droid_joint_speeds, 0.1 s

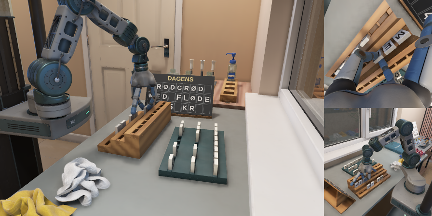R joints 44 -99 18 112 6 46 55, 417 174 96, 10 0 -100, 99 -9 10, 8, tips 0 -12 157, 126 0 136, 0 15 159, -126 0 136. Torso joints 524. Base. Camera 718 -806 449, -21 92 -33, 97 23 1

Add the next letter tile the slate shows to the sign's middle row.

[0.01, 0.02, -0.13, -0.02, 0.01, 0.15, -0.05, 0.93, 0.000, -0.027, 0.005, 0.000, 0.000, 0.000, 0.000, 0.022, 0.001, 0.000, 0.000, 0.000, 0.000, 0.000, 0.000, 0.00]
